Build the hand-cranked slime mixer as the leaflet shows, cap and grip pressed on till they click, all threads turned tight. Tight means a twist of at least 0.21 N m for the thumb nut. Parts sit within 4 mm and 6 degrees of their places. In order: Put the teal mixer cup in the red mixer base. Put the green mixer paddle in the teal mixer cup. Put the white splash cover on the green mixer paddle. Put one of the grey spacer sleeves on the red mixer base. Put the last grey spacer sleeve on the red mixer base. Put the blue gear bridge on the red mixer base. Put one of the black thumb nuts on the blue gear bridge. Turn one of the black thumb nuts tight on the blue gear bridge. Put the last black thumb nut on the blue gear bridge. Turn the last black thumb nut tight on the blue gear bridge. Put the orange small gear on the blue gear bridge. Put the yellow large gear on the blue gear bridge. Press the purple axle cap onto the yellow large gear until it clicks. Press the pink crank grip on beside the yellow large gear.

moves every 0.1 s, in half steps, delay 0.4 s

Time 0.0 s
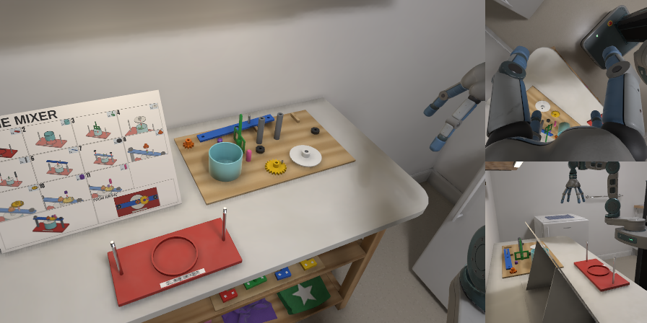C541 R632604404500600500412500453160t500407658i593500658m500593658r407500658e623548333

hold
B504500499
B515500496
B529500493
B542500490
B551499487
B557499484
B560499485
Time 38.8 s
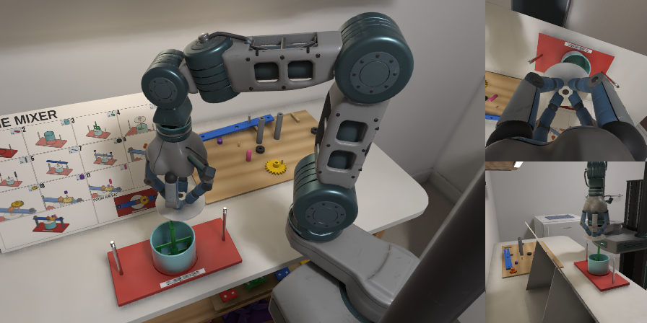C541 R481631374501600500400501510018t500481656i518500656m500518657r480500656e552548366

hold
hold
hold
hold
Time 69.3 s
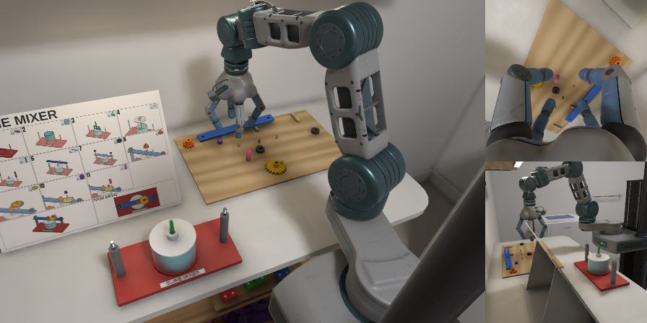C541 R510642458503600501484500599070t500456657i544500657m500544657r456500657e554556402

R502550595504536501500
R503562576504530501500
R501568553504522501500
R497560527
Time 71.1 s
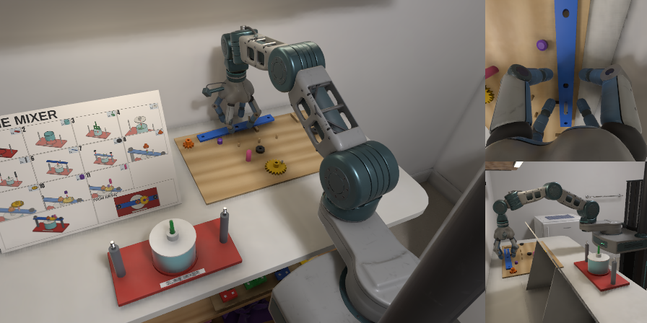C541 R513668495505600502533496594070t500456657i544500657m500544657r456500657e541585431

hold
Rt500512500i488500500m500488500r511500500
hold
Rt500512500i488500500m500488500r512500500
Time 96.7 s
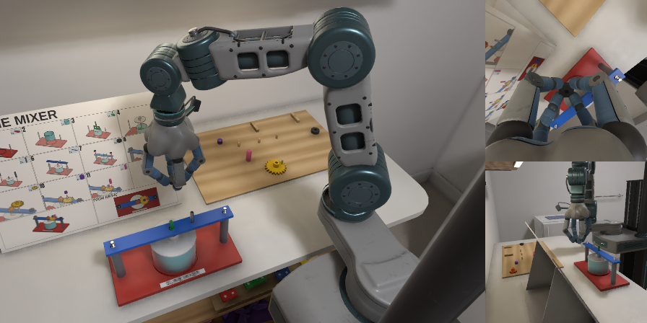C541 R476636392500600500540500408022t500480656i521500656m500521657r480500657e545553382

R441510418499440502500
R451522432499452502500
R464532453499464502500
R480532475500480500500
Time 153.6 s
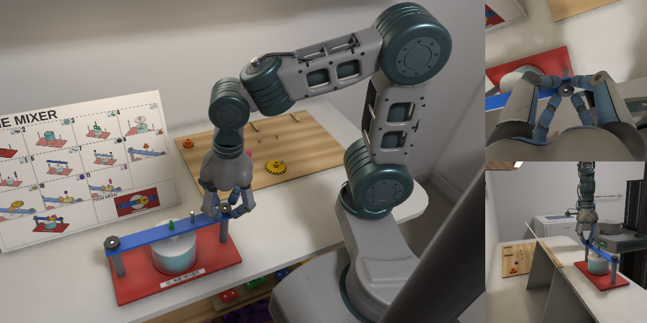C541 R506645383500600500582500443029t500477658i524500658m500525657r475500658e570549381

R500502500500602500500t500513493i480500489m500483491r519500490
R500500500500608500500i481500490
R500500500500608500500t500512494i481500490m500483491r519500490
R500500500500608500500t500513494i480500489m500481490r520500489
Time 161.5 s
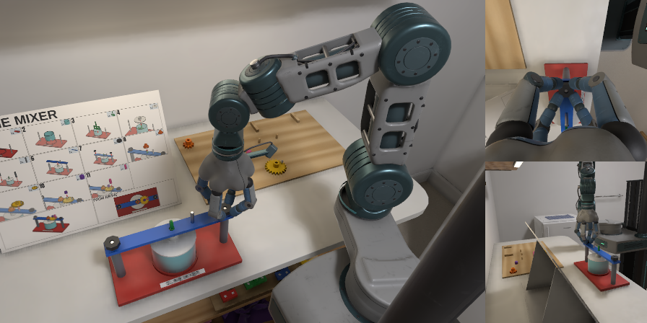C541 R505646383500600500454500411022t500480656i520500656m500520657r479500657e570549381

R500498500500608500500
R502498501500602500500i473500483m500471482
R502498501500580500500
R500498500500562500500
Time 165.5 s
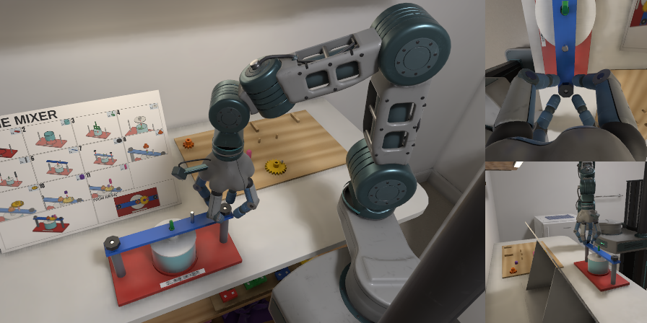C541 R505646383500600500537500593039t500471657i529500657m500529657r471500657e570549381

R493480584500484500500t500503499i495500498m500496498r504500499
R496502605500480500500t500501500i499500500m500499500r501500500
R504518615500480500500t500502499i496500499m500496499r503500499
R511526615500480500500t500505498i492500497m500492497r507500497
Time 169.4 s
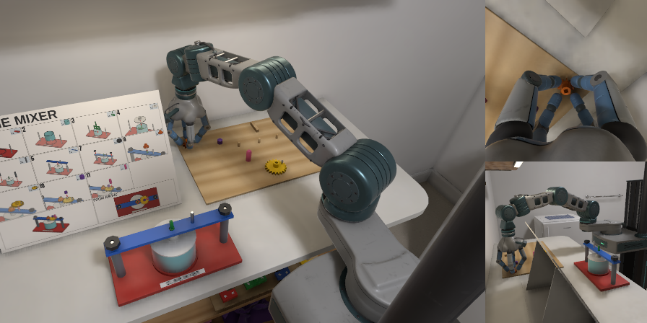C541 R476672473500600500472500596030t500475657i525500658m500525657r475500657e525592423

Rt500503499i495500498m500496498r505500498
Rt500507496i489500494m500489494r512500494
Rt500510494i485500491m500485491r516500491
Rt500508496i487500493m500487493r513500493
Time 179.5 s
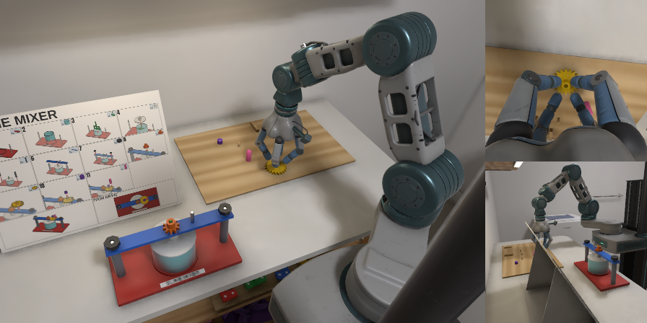C541 R543667450500600500403500525031t500475657i525500657m500525657r475500657e579559405

hold
R500504500
hold
Rt500510500i490500500m500490500r510500500
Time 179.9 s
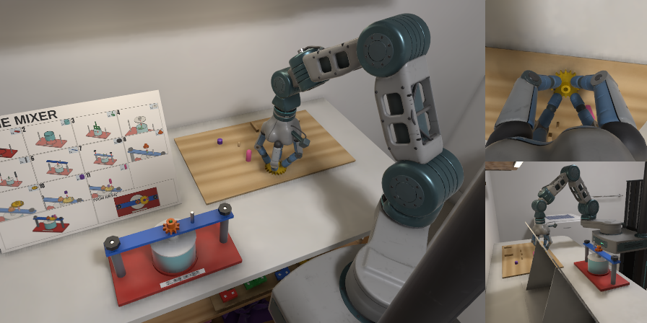C541 R542671450500600500403500525031t500475657i525500657m500525657r475500657e577560406

Rt500502500i496500499m500496499r504500499
Rt500506497i489500495m500489495r511500495
Rt500511495i482500491m500482491r518500491
Rt500512495i482500492m500482492r518500492
Rm500486493
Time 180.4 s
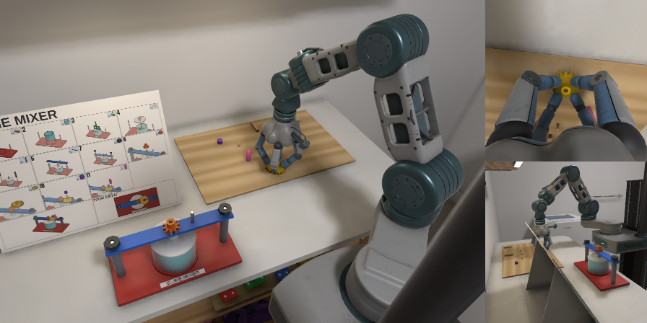C541 R542672450500600500403500525027t500477657i523500657m500523657r477500657e577561407

hold
Ri484500491r516500491
hold
hold
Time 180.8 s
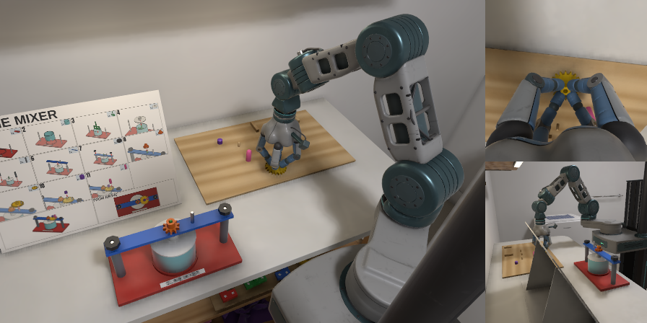C541 R542672450500600500403500525013t500483656i516500655m500514655r484500655e577561407

R496478495
R492456487
R477440466
R461436446
R449436431500498500500
R445440423
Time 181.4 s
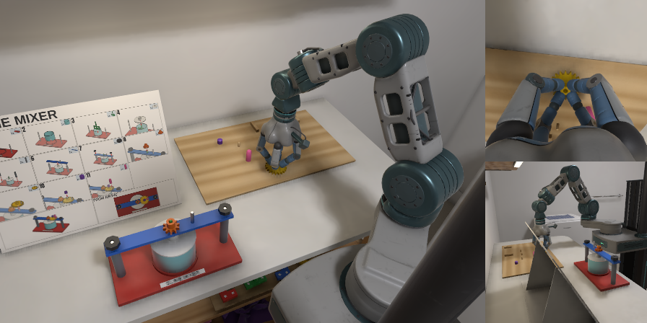C541 R542670450500600500403500525013t500483656i516500656m500514655r485500656e577560406

R443444420
R441448418
R439452417498498499500
R439454417
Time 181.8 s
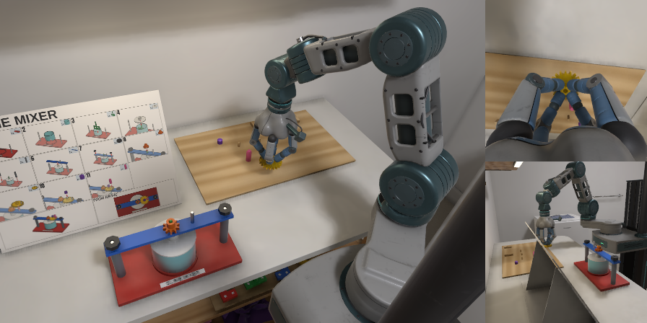C541 R535657440499600500403499525013t500483656i516500656m500514655r485500656e579554397

R439456417
R438456416498498499500
R439458415
R437460413
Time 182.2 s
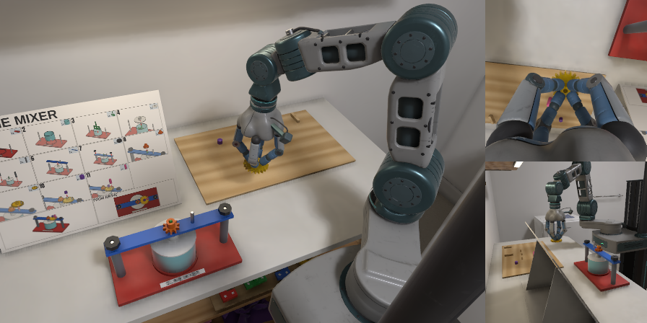C541 R523646423500600501403499524013t500483656i516500656m500514655r485500656e579551388

R437464413
R437468413
R437476413499498502500
R439486417
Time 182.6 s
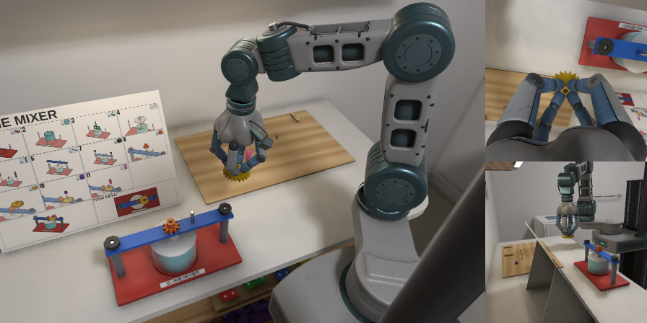C541 R510637405500600500403500523013t500483656i516500656m500514655r485500656e575549384

R449506431498498499500
R462524449498498499500
R478530471
R493528488
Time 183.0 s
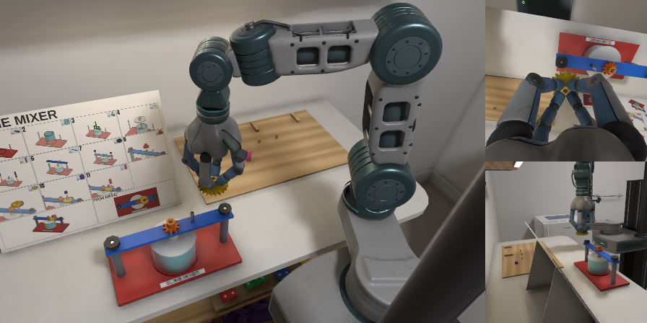C541 R497630387500600500403500523013t500483656i516500656m500514655r485500656e567549382

hold
R502506501
hold
hold
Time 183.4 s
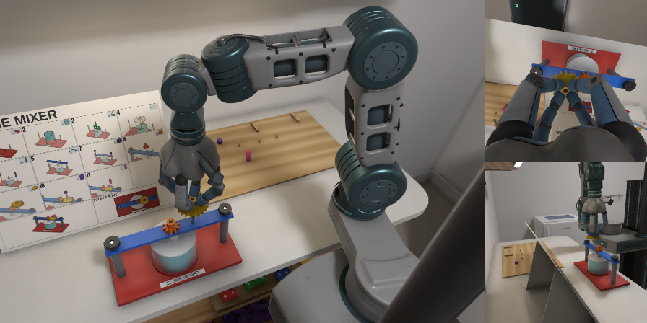C541 R488633376501600500402501522013t500483656i516500656m500514655r485500656e558551379

hold
R500500500
R500502500500498500500e499508502
R498506499
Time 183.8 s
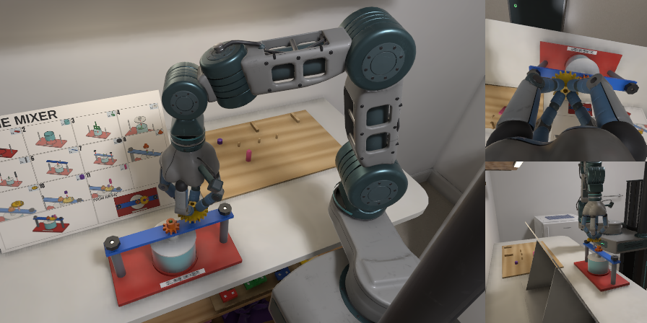C541 R488636375500600500402500522013t500483656i516500656m500514655r485500656e557551379

R500508500
R500510500i484499491m500487494r516499491
R500510500
R500510500
R500510500
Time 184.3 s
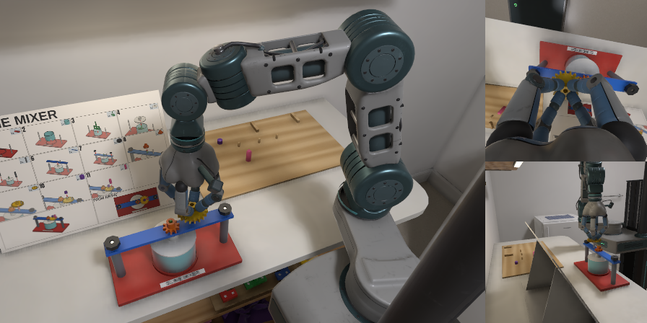C541 R488636375500600500402500521013t500483656i516500656m500514655r485500656e557552379

R500510500i484499491m500487493r516499491
R502510501i484499491r516499491
R502510501i484499491r516499491
R500510500i484499491r516499491
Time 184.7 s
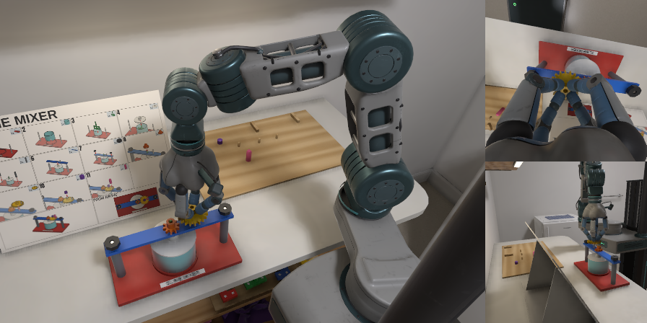C541 R488638375500600500402500521013t500483656i516500656m500514656r485500656e557552379

R500510500t500509496i483499491r516499491
R500510500i483499491r516499491
R500510500i484499491r516499491
R500510500i484499491r516499491
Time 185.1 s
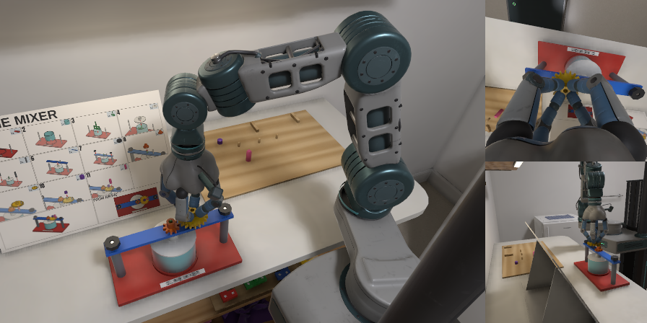C541 R488641375500600499402500521013t500483656i516500656m500514656r485500656e556552379

R500510500i483499491r516499491
R500510500i483499491r516499491
R500508500i483499491r516499491
Ri483498491r516498491
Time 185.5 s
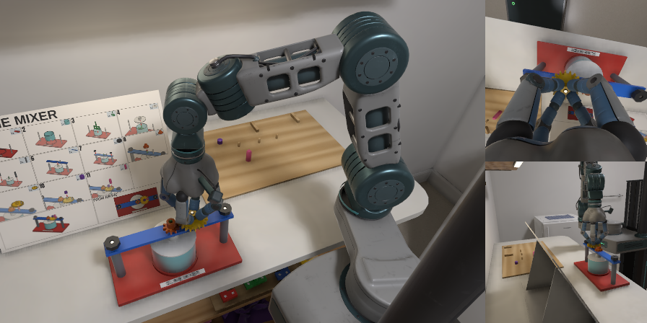C541 R488643375500600499402500521013t500482656i516500656m500514656r485500656e555553379

Ri484498491r516498491
Ri484498491r516498491
Ri484498491r516498491
Rt500507497i487499493m500490495r513499493
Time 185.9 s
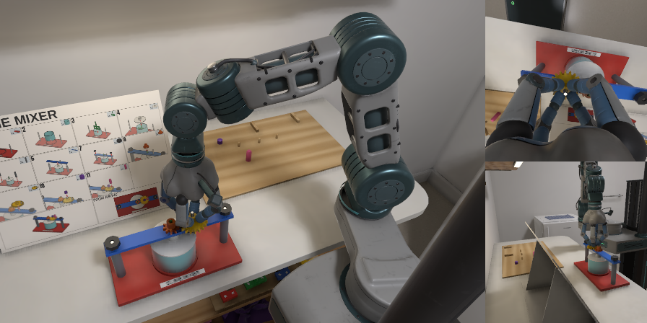C541 R488645375500600500402500521013t500482656i516500656m500514655r485500656e555553379

Rt500502499i496500498m500497498r504500498
Rt500499500i501500500m500501500r499500500
Rt500497500i503500500m500503500r497500500
Rt500496500i504500500m500504500r496500500
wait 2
Rt500498500
R502500501r498500500
R502492501i501500500
R500480500i501500500
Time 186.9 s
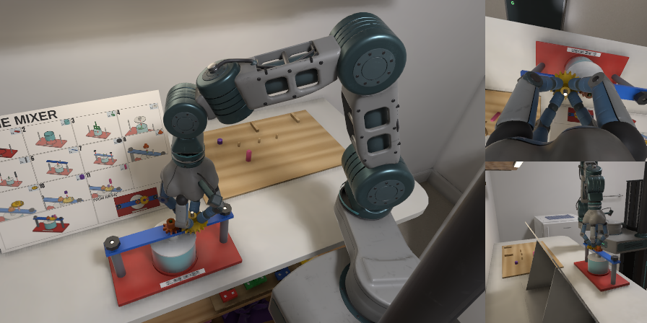C541 R488645375500600500402500521021t500478656i520500656m500519656r481500656e555553379

R498466499t500501501i502500501m500503501r498500501
R501458503t500497502i503500502m500505502r496500502
R503450521t500499500i498500500m500499500r502500500
R505452544t500499501i502500501m500503501r498500501
R508470575r499500501
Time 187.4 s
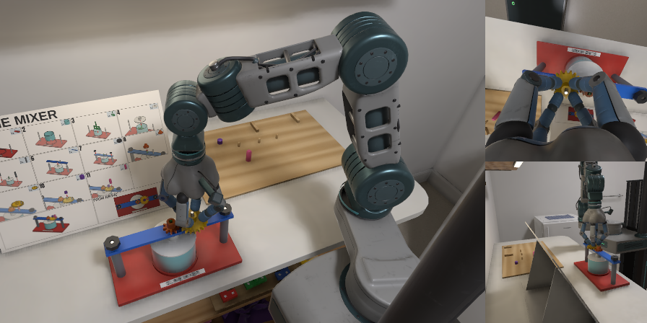C541 R488643375500600499402500521023t500477656i521500656m500519656r479500656e556553379

R512492599
R513510611
R512518613
R512524613502502501500
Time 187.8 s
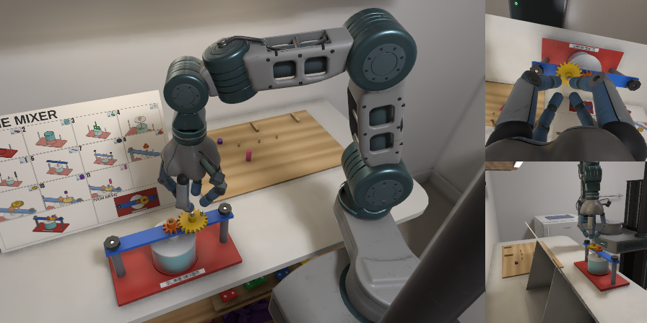C541 R489633380500600499402500521027t500476657i521500657m500521657r478500657e559551380

R513530611
R513532611
R511534610
R513536609502502501500
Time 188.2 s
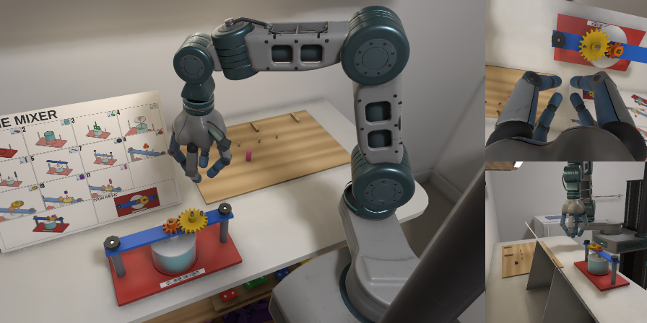C541 R491634402500600499402501521029t500475658i523500658m500524657r476500658e559552386

R513538609e483532551
R511538608e481538555
R512540606503502499500e479540553
R510544605
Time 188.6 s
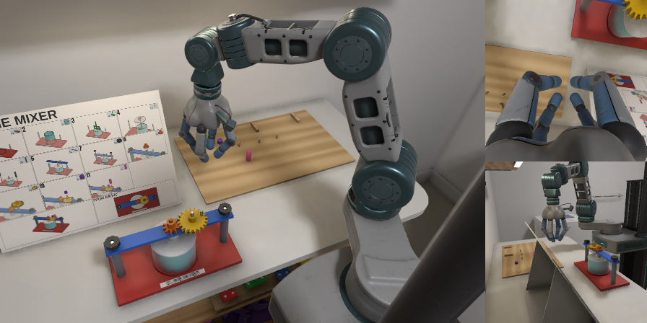C541 R494640425500600499402500522029t500475658i524500658m500524657r476500658e556556395

R510546605
R510550602
R510554595
R507554576502502501500
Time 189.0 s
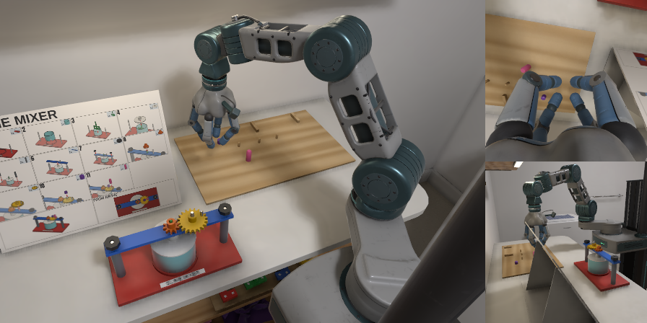C541 R497648448500600499403500523029t500475658i524500658m500524657r476500658e552564406

R504552555
R501542532
R498532513
R499516502
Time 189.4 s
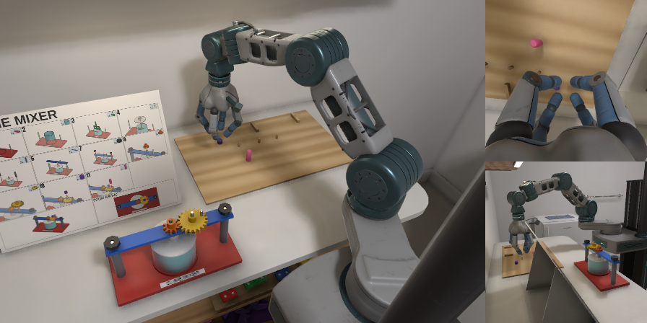C541 R499659469500600499403501523029t500475658i524500658m500524657r476500658e547575419

hold
R498500499
hold
hold
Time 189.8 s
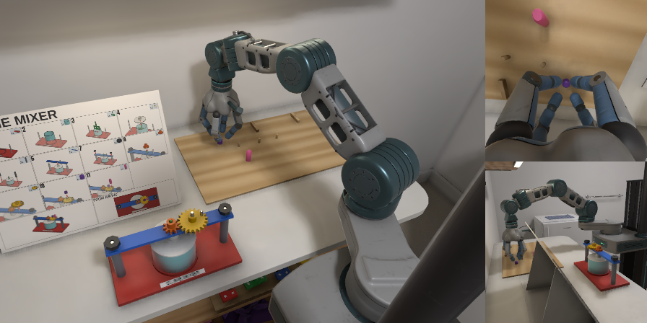C541 R500668478500600499403500524029t500475658i524500658m500524657r476500658e544582425

hold
R500512500
R500524500
R500526500
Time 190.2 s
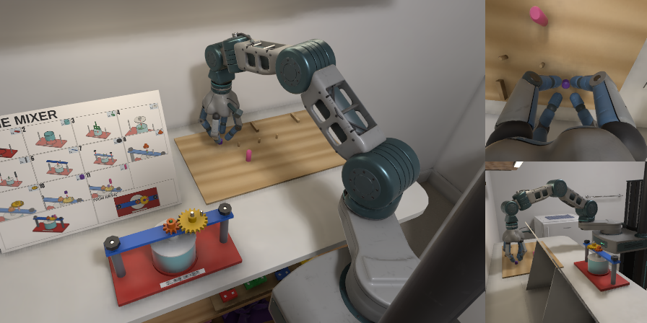C541 R500669477500600500403500524029t500475658i524500658m500524657r476500658e544582425

R500516500
R500508500
hold
hold
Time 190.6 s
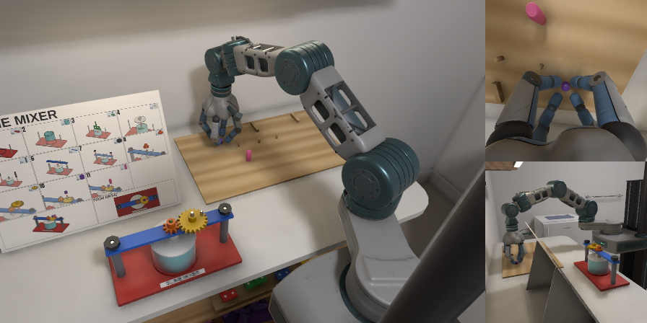C541 R500672477500600500403500524029t500475658i524500658m500524657r476500658e544583425

Rt500506500i495500500m500495500r506500500
hold
Rt500506500i495500500m500495500r506500500
Rt500506500i495500500m500495500r505500500
Ri495500500m500495500
